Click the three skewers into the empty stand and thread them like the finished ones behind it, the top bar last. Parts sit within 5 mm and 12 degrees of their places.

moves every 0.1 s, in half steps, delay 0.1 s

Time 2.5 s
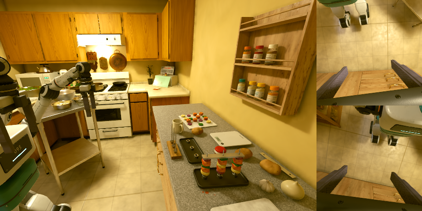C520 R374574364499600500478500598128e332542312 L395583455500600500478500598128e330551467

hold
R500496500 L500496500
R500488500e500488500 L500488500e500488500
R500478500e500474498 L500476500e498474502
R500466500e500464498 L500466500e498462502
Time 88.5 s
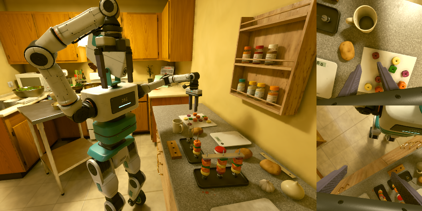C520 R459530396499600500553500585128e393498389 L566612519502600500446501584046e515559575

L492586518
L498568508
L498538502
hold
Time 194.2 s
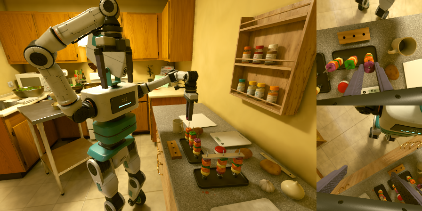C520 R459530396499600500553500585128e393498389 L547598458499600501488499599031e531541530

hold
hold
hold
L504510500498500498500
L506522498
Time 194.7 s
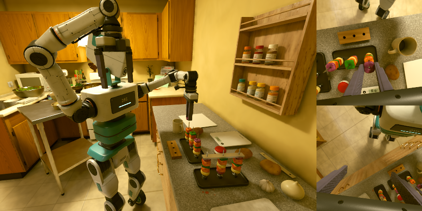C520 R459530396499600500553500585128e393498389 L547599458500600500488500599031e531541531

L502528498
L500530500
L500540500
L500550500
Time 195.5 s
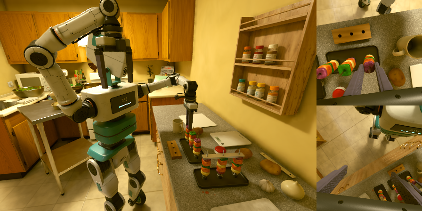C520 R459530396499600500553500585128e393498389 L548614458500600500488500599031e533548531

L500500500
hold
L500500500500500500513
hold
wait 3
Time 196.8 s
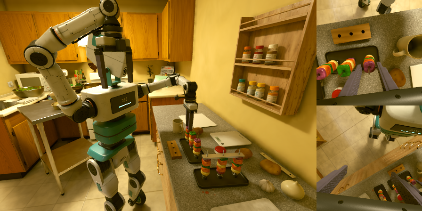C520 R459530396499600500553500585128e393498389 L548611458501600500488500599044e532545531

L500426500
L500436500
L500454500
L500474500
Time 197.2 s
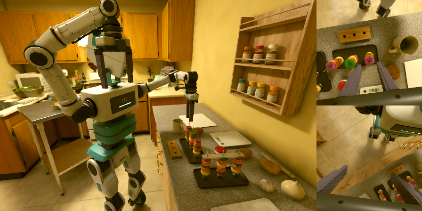C520 R459530396499600500553500585128e393498389 L548598458500600500488500599044e531541530

L500492500
hold
hold
hold
B500500493
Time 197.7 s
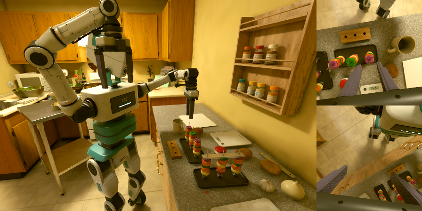C520 R459530396499600500553500585128e393498389 L548595458500600500488500599044e530539530

B500500482
B500500469
R498500498 L498500498 B500500457
B500500447
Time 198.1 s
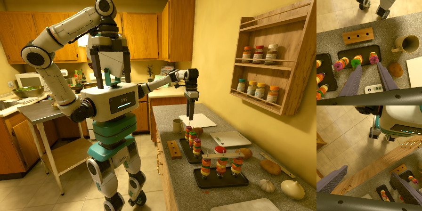C520 R453530393499600500559500581128e385498391 L546595448500600500495500600044e535540519

L500500498 B500500439
R498500500 L500500498 B500500432
B500500428
B500500426
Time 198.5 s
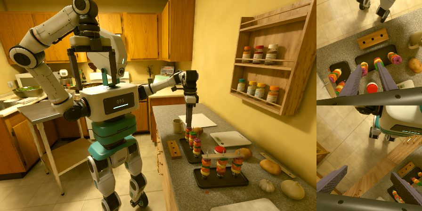C520 R436530388499600500574500568128e368498399 L538595423500600500515500599044e540540494

B500500427
R500500500 L500500500 B500500429
B500500434
B500500442
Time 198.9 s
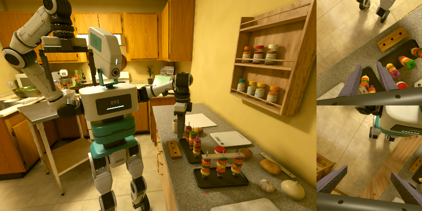C520 R415530386500600500587500550128e352498412 L522595397500600500536500593044e541539466

B500500451
B500500461
R502500500 B500500473
L502500502 B500500486
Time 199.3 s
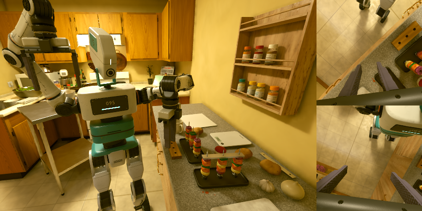C520 R401530387500600500593500537128e344498420 L509595383500600500549500587044e538539451

R504500500 B504500497
B515500501
B530500501
L502504494 B544500500
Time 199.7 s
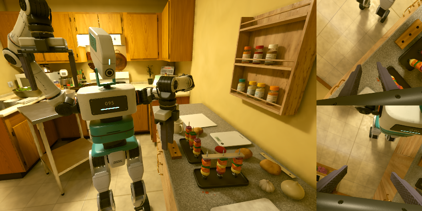C520 R402529384500600500593500536128e346498414 L510594379500600499550501586044e540540444

B553500500
B555500500
B551500500
B542500500
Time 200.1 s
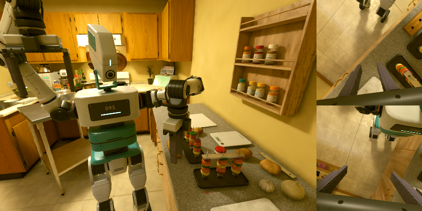C520 R410530361499600501593500536128e354498392 L518595357500600500550500586044e549540422

B528500500
B512500500
hold
hold
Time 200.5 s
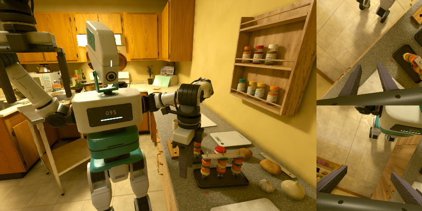C520 R414530351499600501593500536128e357498385 L522595346500600500550500586044e551540415

hold
hold
hold
hold
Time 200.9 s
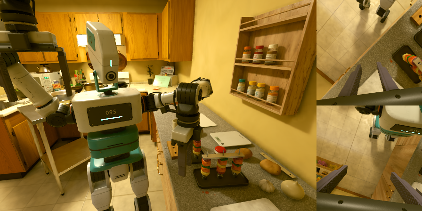C520 R414530352499600500593500536128e357498385 L522595347500600500550500586044e551540416

L520502502502490502497
L542504502504480506500
L558506502504472510500
L566506502504466510500
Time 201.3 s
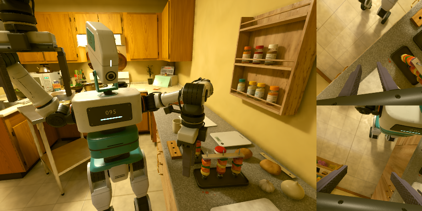C520 R414530352499600500593500536128e357498385 L528595348497600501541500591041e553542417

L570506505504464510497
L568506505502466510500
L568508507502466510500
L568506507502466512500
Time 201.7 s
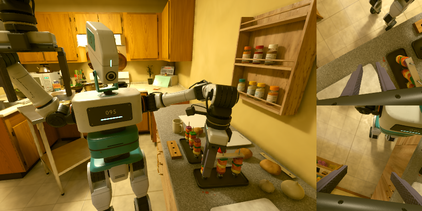C520 R414530352499600500593500536128e357498385 L543597348488599502515500599038e557545421

L568506507500466512500
L566506506498464510500
L564506508498464510500e510506516
L564506508498466510500e508504514
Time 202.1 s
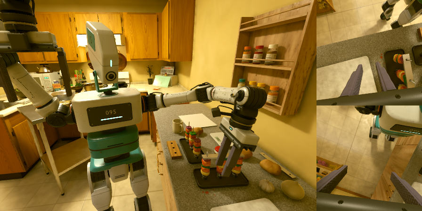C520 R414530352499600500593500536128e357498385 L558598350479598497488500599038e559548425

L564506508498466510500
L564506510496466510500
L562506512496464510500
L562506514496464510500
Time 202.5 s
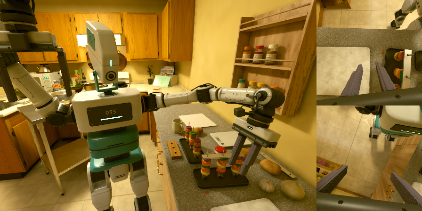C520 R414530352499600500593500536128e357498385 L572599352472595488462500593038e561550428

L562506516494466508500
L560504516494466508500
L558504518492466510500
L556506520492464508500
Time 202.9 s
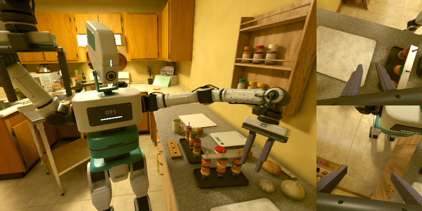C520 R414530352499600500593500536128e357498385 L584600356470593478441500581038e562552431

L558506524492464508500
L556504526492466508500
L554504530492466506500
L552506532490466504500
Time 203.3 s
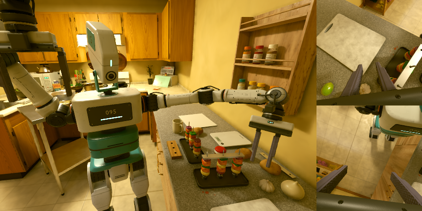C520 R414530352499600500593500536128e357498385 L597602361471589464422500562038e565555438

L550506536488466504500
L548504538490464506500
L546504542490464506500
L544504548488466504500
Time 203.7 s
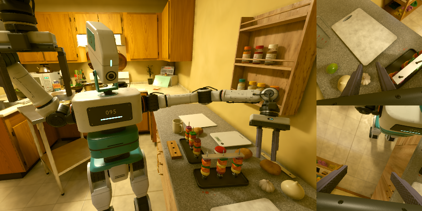C520 R414530352499600500593500536128e357498385 L609603370480584449407500535038e567560455

L542504556488466502500
L538504560488466502500
L536504564488466500500
L534504566488464500500
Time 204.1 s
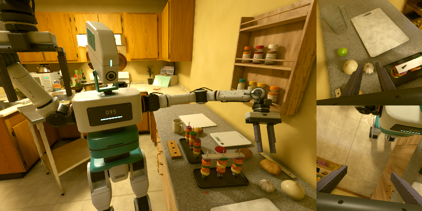C520 R414530352499600501593500536128e357498385 L618604383494578438400500510038e565566473

L533504568488464500500
L535504568488466500500e472536564
L535506568490466500500e470540558
L536506566490466498500
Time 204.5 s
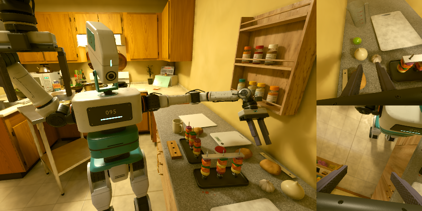C520 R414530352499600501593500536128e357498385 L625605396510573433401500485038e560572486

L535504568490466496500
L533504568490466496500
L530502558490472496500
L524504544492478496500
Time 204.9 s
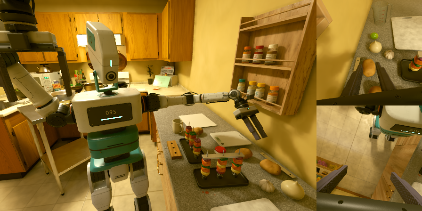C520 R414530352499600501593500536128e357498385 L633606411530567432408500460038e552579498

L514502524
L504500508500496500500
hold
hold
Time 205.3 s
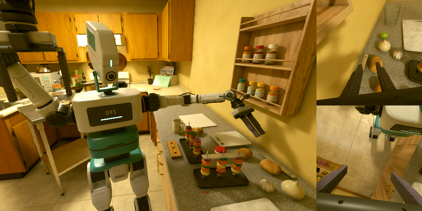C520 R414530352499600500593500536128e357498385 L636606417538564433413500450038e549581502

hold
R500510500e500510500 L500510500e500516498
R500526500e500526500 L500526500e500532498
R500540500e498538500 L500542500e500540500
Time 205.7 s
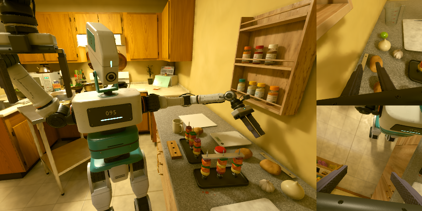C520 R414533352499600500593500536128e357500385 L636609417538564434413500450038e549584501

R500550500e496542498 L500550500e498542502
R500548500e496542498 L500548500e498542502
R500542500e498540500 L500542500e500540500
R500538500e500540500 L500538498e500538500
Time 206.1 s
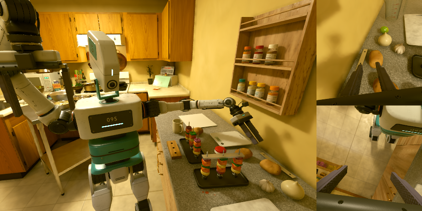C520 R414543352499600500593500536128e356510385 L636619417538564434413500450038e549593502

R500530500e506538500 L500530500e502538498
R500516500e508526502 L500514500e502528498
R500504500
hold
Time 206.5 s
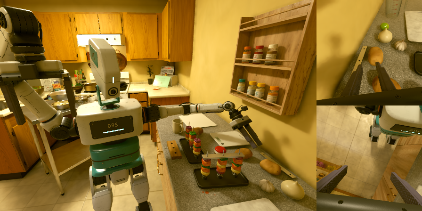C520 R414547352500600500593500536128e357515385 L636623417538564434413500450038e549599501

hold
hold
L520516506
L540528512
